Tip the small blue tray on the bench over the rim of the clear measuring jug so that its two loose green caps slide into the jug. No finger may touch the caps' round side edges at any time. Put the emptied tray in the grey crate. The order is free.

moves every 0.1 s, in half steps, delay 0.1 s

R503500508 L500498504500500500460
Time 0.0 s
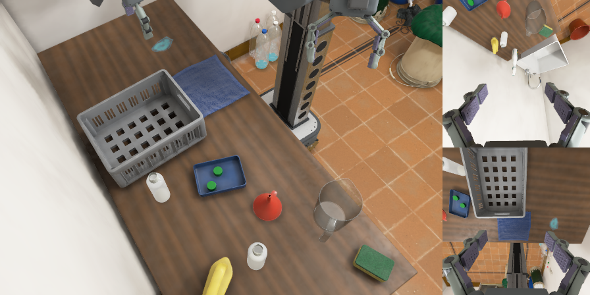C561 R432674446500600500446500584106e474644511 L550634367488575435599503485106e619633435

L498506502502498502460
L494520501504492504460
L486546497511482511500
L475578492520470518460
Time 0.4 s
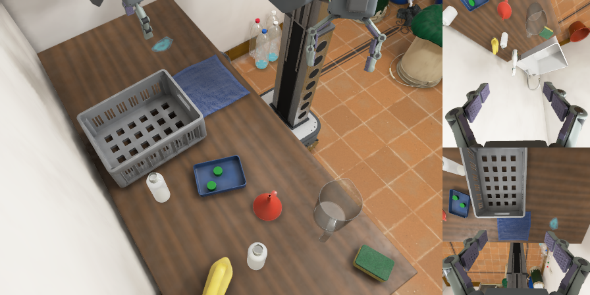C561 R432674447500600500446500584106e474644511 L549636367488576436599505488096e619634434

L465604487527460528460
L458622484531454531460
L455628486531450533466
L453632488533448533500
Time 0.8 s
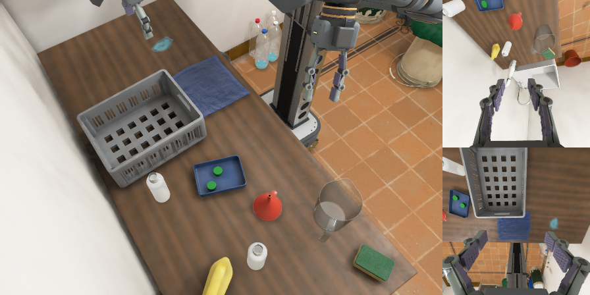C561 R432674446500600500446500584106e474644511 L543654364489583446597521513040e615644425

L451630492531446531500e451610440
L449630494531446529500e458588458
L449630496531448527500e470564475
L451630496531448527500e470572481
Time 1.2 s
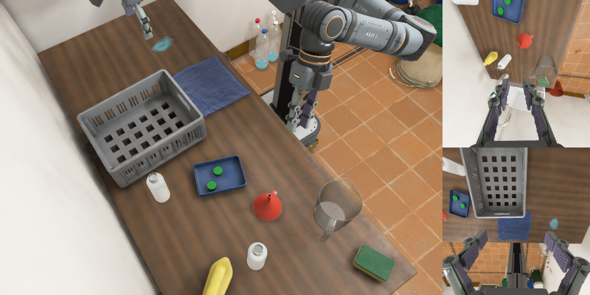C561 R432674446500600500446500584106e474644511 L534677362488590459582532547028e608662414

L451628496529446528500e454606480
L447626497529444528500e442630483
L444626497529444528500e437628491
L440626499531442529500
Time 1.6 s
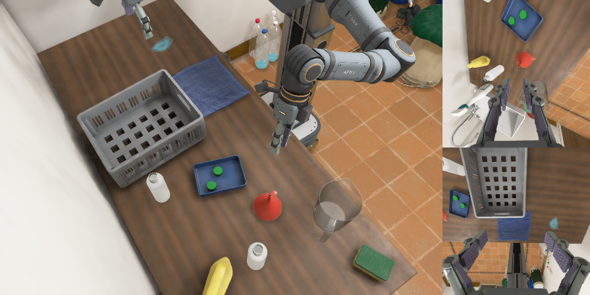C561 R432674446500600500446500584106e474644511 L524700360484594471556533576028e601677410

L438624501531442529500
L436622502533440529500
L434620502533440529500
L432620502533438529500
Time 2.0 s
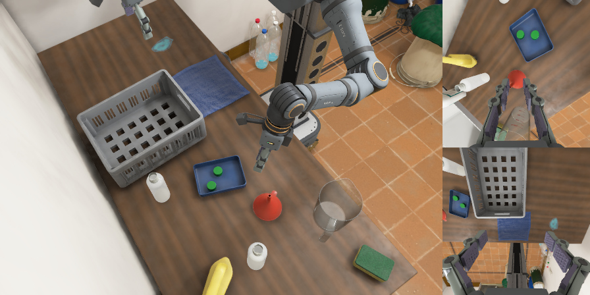C561 R432674446500600500446500584106e474644511 L513722359476595483521522595028e591696411

R505500508 L434616502530442525500
L440612503526450522500
L454592504520464516500
L470568503511478511500
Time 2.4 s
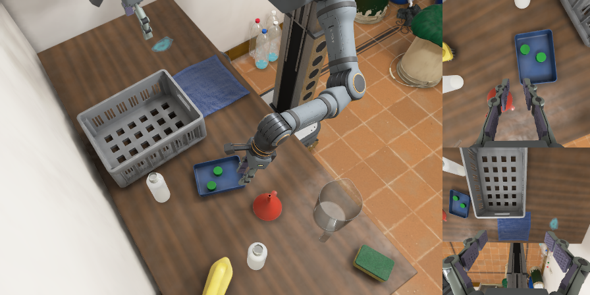C561 R432674446500600500446500584106e474644511 L502743359466594491486504599028e581709416

L486538501505488506500
hold
hold
hold
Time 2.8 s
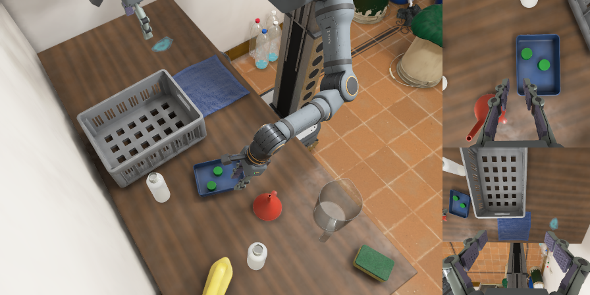C561 R432674446500600500446500584106e474644511 L499750359464593492478500598028e578714419

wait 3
L501494506
L503494506
L503494506
hold
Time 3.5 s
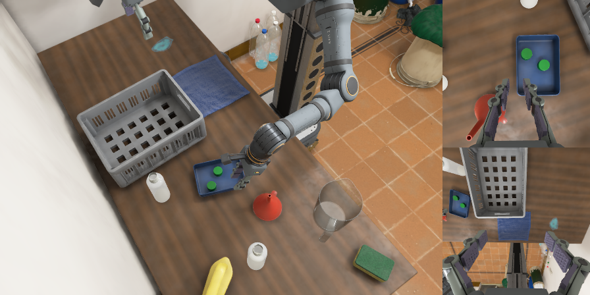C561 R432674446500600500446500584106e474644511 L499750359464593492478500598028e578714419

hold
hold
L496504502
L490514501
L482530502
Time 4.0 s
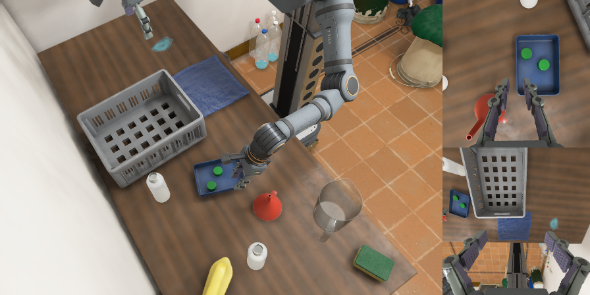C561 R432674446500600500446500584106e474644511 L499750359464593492478500598028e578714419

L476544500500502500500
L478550500
L482548500
L490536501
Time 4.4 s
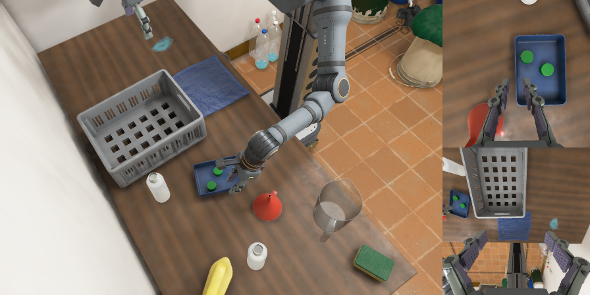C561 R432674446500600500446500584106e474644511 L495758359464593493479499598028e573717421

L494524503
hold
L500504502
hold
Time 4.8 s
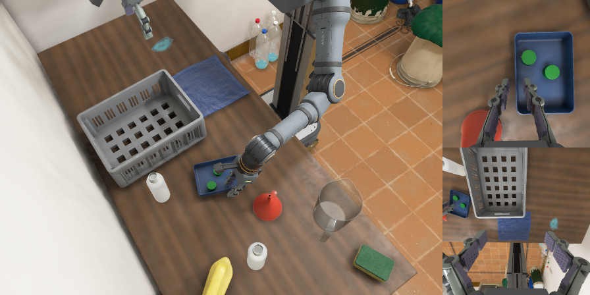C561 R432674446500600500446500584106e474644511 L494763359464593493479500598028e570719422

L502498502500500500472
hold
L502496504
hold
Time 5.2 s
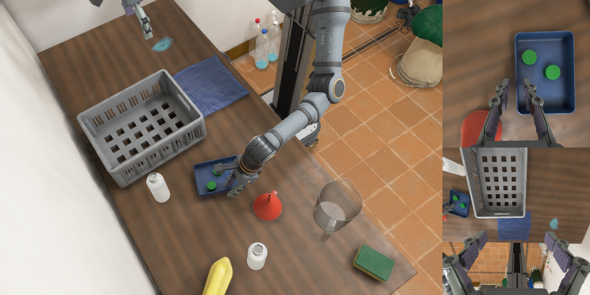C561 R432674446500600500446500584106e474644511 L494763358464593493479500598022e570719422

hold
hold
L500494502
L500480500
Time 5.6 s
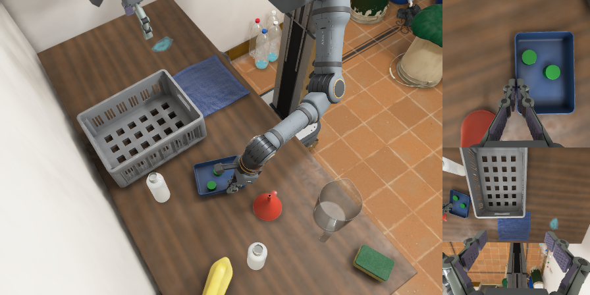C561 R432674446500600500446500584106e474644511 L494763359464593493479500598002e570719422

L502460496498500500500
L505430488496502500500
L508410479496504500500
L510412477496506500500
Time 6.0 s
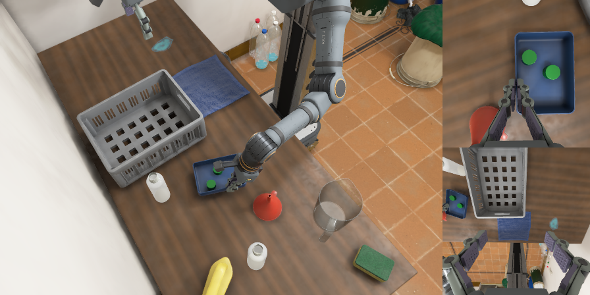C561 R432674446500600500446500584106e474644511 L494756357464593492480501598002e570717421

L510432481
L509462489
hold
hold
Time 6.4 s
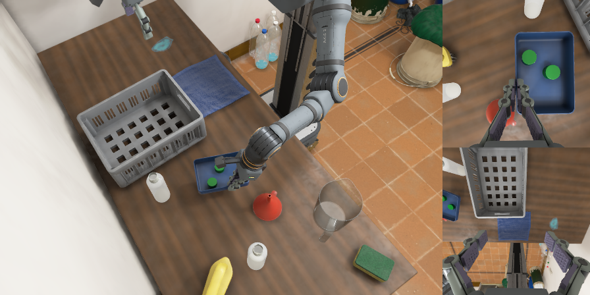C561 R432674446500600500446500584106e474644511 L495745353463593491482502598002e570712417

hold
L500496504
hold
L502492502498502500500
L504484498
L511468489498504500500
L520448480496506498500
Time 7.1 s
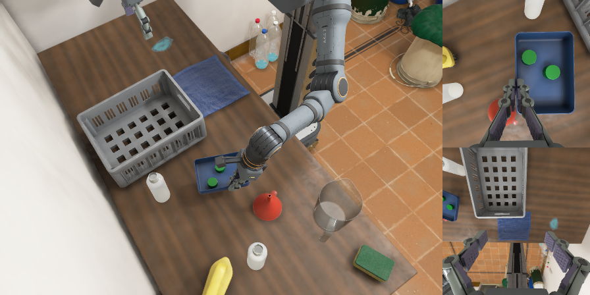C561 R432674446500600500446500584106e474644511 L496744353463593491483503599002e570712417

L537430469493508495500
L557416459491512491500
L578412451489514485500
L596418447486516481500
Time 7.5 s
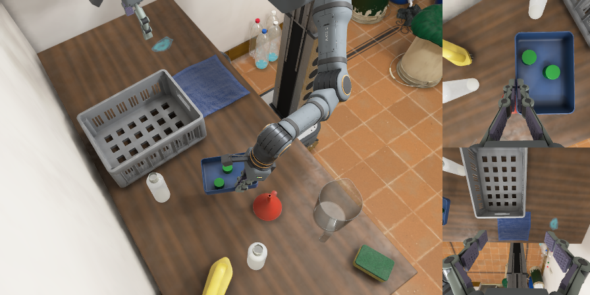C561 R432674446500600500446500584106e474644511 L502732346466593489489507599002e570706413

L612428448484516475500
L620438449481518472500
L624442449479516468500
L624442451475516466500
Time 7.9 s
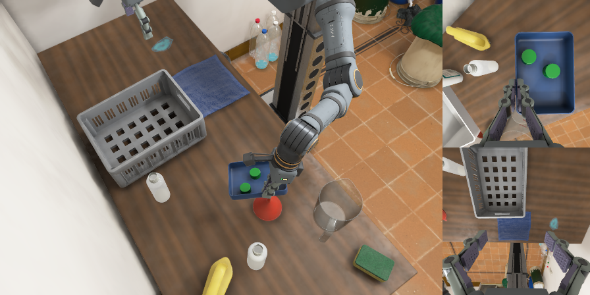C561 R432674446500600500446500584106e474644511 L521720337478596483501517599002e575698409

L622436453473514464500
L619432457471512462500
L611426460469510463500
L605424465469508463500
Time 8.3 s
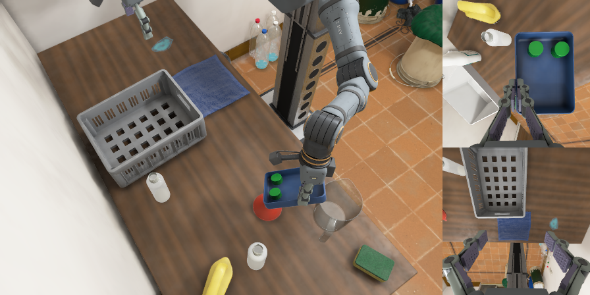C561 R432674446500600500446500584106e474644511 L542710328496595469514531594002e583691408

L602422469470508460500
L598424473472506460500
L596432477474502458500
L595446482478498458500
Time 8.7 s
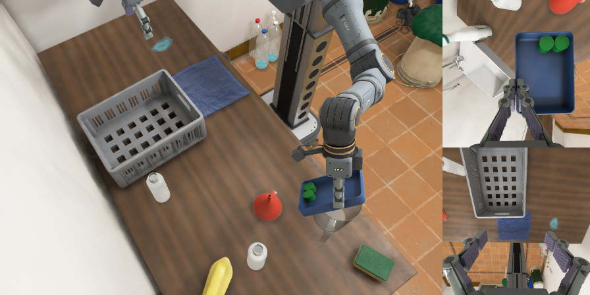C561 R432674446500600500446500584106e474644511 L559697322516587453527542587002e591685408

L587466486482496459500
L578488491491494463500
L562502497495492470500
L544508502498494480500
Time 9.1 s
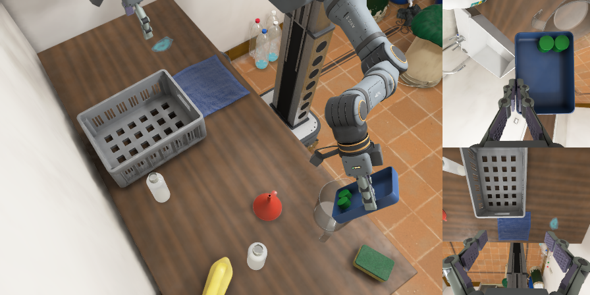C561 R432674446500600500446500584106e474644511 L574692318536576446535542583002e597681410

L526506504499496490500
L513502507500498496500
hold
L503498508
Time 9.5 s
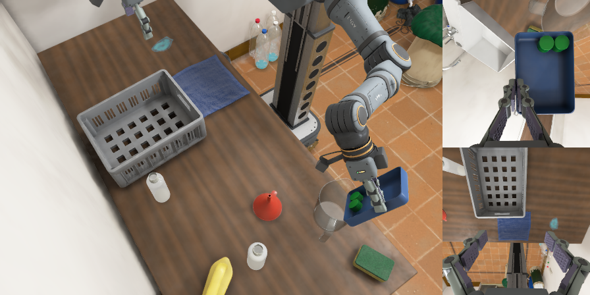C561 R432674446500600500446500584106e474644511 L578693318543573447536540584002e599680410

hold
hold
L499498508498502496500
L493496511493502491500
L484496520484504481500
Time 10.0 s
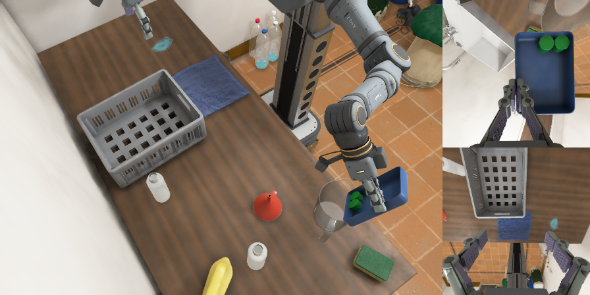C561 R432674446500600500446500584106e474644511 L577693318543572446537540584002e599680410

L476500526480506474500
L469504535475508468500
L465510539473508466500
L463514539471510464500
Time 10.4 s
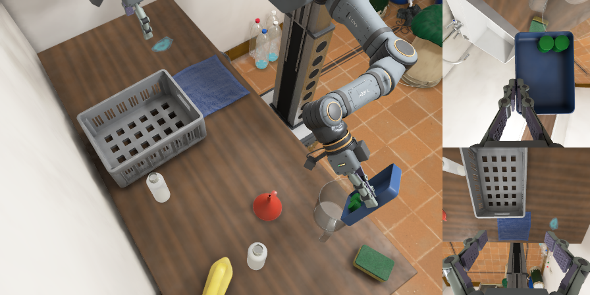C561 R432674446500600500446500584106e474644511 L573694321552557436546544577002e602678411

L463520539471510464500
L463522539469510465500
L463522541469508465500
L464520543467508465500
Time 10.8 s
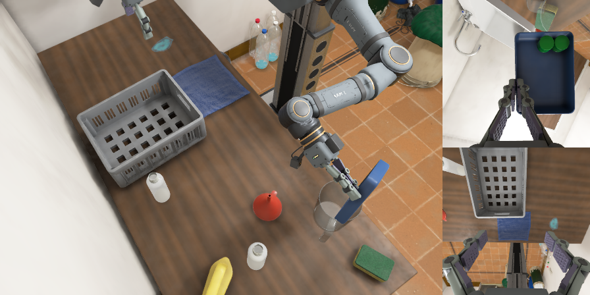C561 R432674446500600500446500584106e474644511 L565697327557533425560545566002e603684412

L464520545467508465500
L466518545465508467500
L470518543469508469500
L477514534474506476500
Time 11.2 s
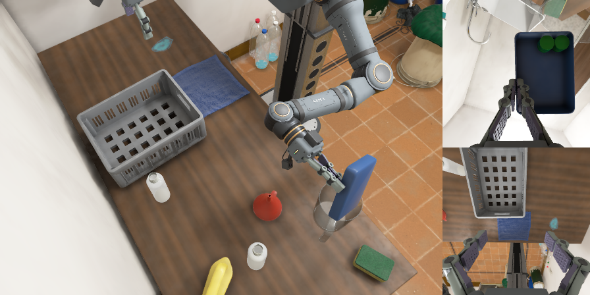C561 R432674446500600500446500584106e474644511 L559701334557505418572544554002e599703418

L484510525482504481500
hold
hold
hold
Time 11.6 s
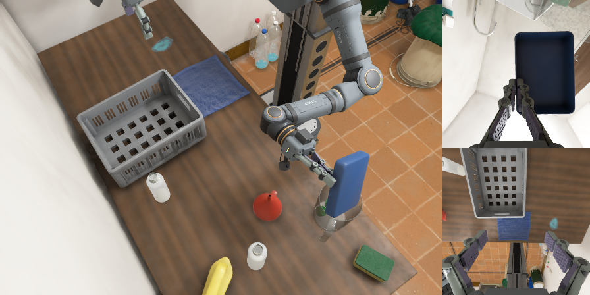C561 R432674446500600500446500584106e474644511 L556703338555491417578541548002e596714424

hold
hold
hold
L493490509502500502500
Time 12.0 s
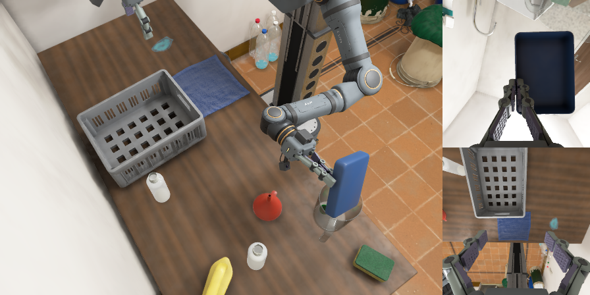C561 R432674446500600500446500584106e474644511 L556703338555491417578541548002e596714424

L483482514504500504500
L466468523509502511500
L450458530512504519500
L438456530513506531500
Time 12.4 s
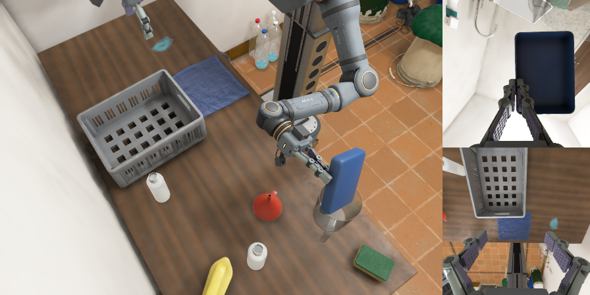C561 R432674446500600500446500584106e474644511 L552701340555497417576542549002e594715424

L432462524511508539500
L431470514508510545500
L433478510506512548500
L434486506504512548500
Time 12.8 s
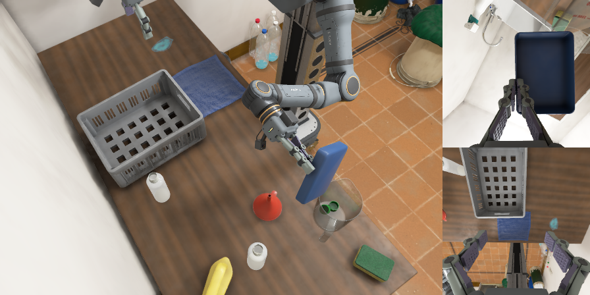C561 R432674446500600500446500584106e474644511 L540695343550515415567556549002e581719423

L432492506502512548500
L430494508502512548500
L427498510504512548500
L425500513506512546500
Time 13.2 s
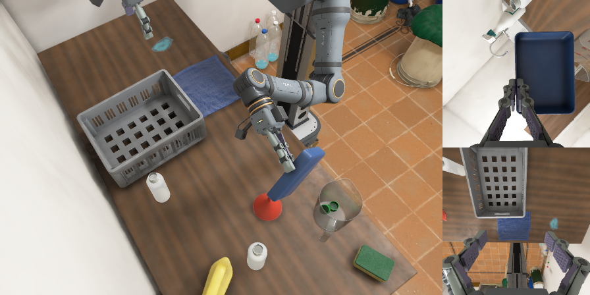C561 R432674446500600500446500584106e474644511 L528694344537529412551572546002e570720423

L423504515508512545500
L420508521510512545500
L416510525512512547500
L410514532516512545500
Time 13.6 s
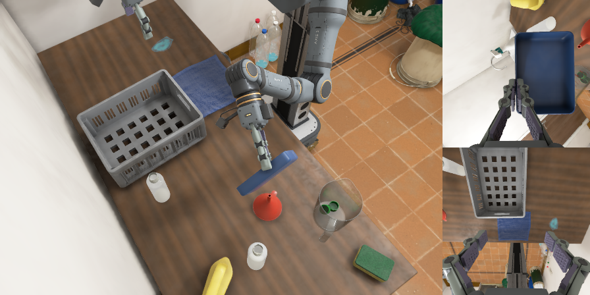C561 R432674446500600500446500584106e474644511 L514695346522542412533582547002e561721425

L407514536520512544500
L403518541524512542500
L402520545528512540500
L398524547531510535500
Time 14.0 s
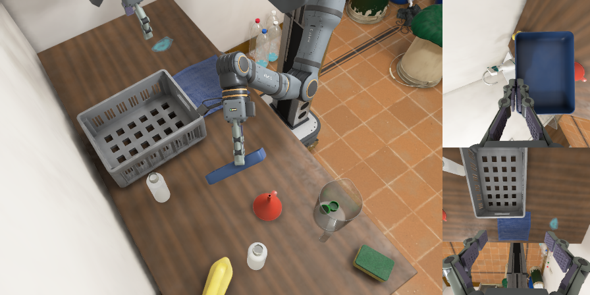C561 R432674446500600500446500584106e474644511 L498698352503556417515582556002e551721428

L396522549533510533500
L390522554537510531500
L388520556539508529500
L383520559540506527500
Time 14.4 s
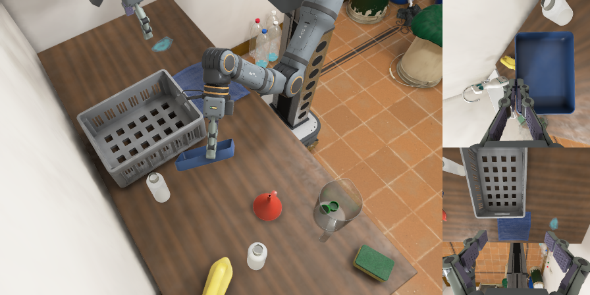C561 R432674446500600500446500584106e474644511 L479703360486571431503570571002e539718431

L381520563542504526500
L377520567542502524500
L380522571542498524500
L382526577542494520500
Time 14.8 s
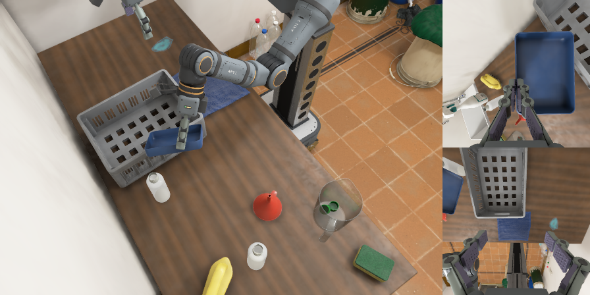C561 R432674446500600500446500584106e474644511 L458707370474583450495550586002e527711435

L385532580542490518500
L391542584540486517500
L399554585537482515500
L413570584535478513500
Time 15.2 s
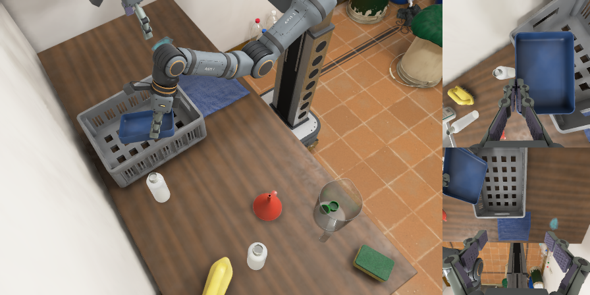C561 R432674446500600500446500584106e474644511 L438713383468589469485527595002e517703440

L427586581531474509500
L442604571527472508500
L457618564523472506500
L476626550516474505500
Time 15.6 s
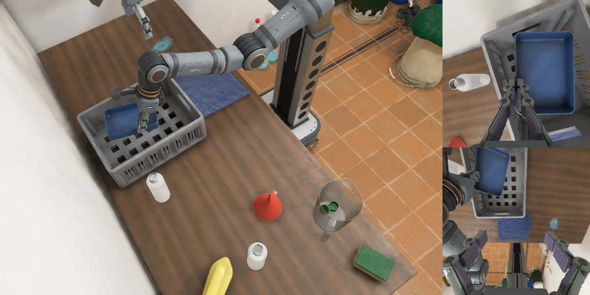C561 R432674446500600500446500584106e474644511 L425728396467592481469508595002e512701446

L490628541512478505500
L500618528506484503500
L508602519504488502500
L509574511
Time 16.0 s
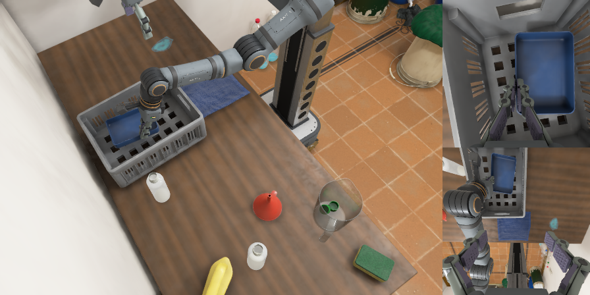C561 R432674446500600500446500584106e474644511 L422750403467593484458501591002e513707451

L509552507500496500500
L505532506
L504518504
hold
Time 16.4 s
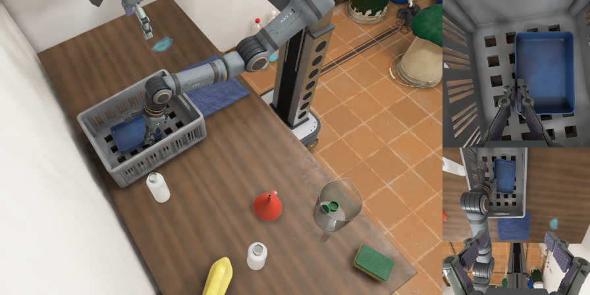C561 R432674446500600500446500584106e474644511 L423759404467593483455500589002e514711452

hold
hold
L504500502500500502522
hold
hold
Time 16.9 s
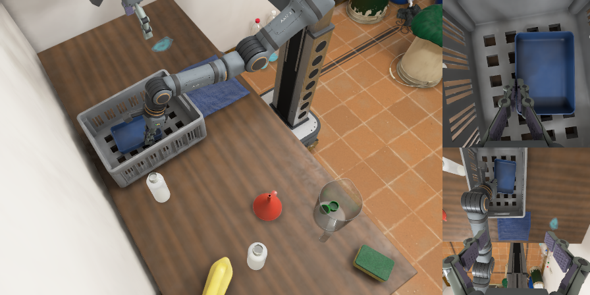C561 R432674446500600500446500584106e474644511 L423759404467593483455500589002e514711452

hold
hold
hold
L502494504
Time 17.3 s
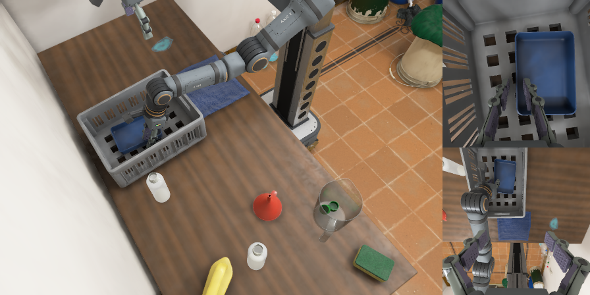C561 R432674446500600500446500584106e474644511 L423760404466593483455500589028e515711452

L502478504
L504454504500500498500
L512416503
L522388502500500498520
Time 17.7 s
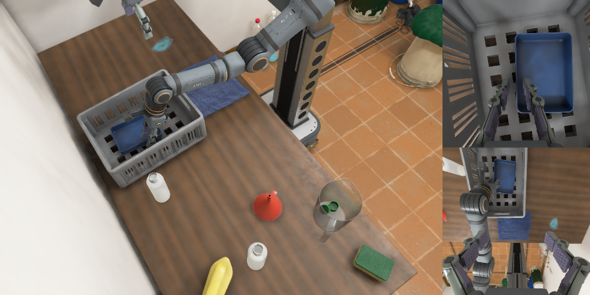C561 R432674446500600500446500584106e474644511 L423757404466593483455500589028e514711452

L534370503
L542370502500500500540
L542394502500500500537
L534424501
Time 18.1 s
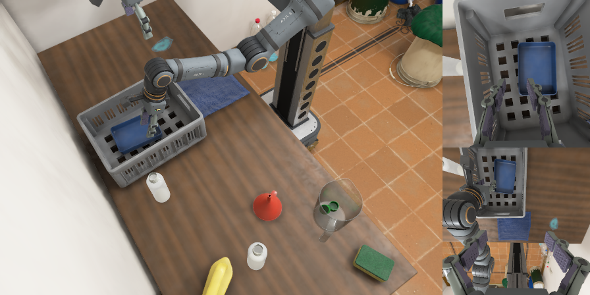C561 R432674446500600500446500584106e474644511 L428737404467593483455500589049e514711452

L522458502
hold
hold
hold
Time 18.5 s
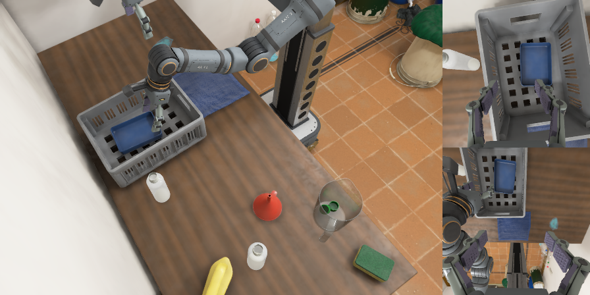C561 R432674446500600500446500584106e474644511 L432727404467593483455500589074e515710451

hold
hold
hold
hold
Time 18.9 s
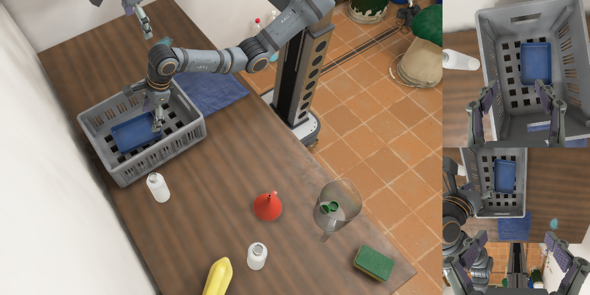C561 R432674446500600500446500584106e474644511 L432727404467593483455500589074e515710451

hold
hold
hold
hold
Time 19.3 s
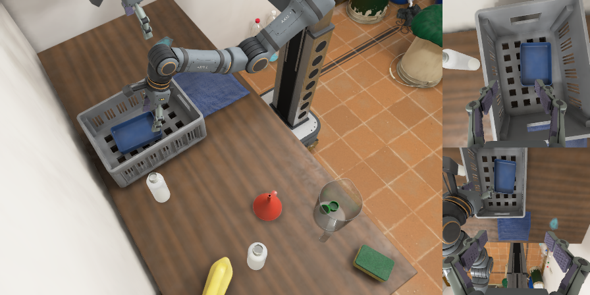C561 R432674446500600500446500584106e474644511 L432727404467593483455500589074e515710451

done
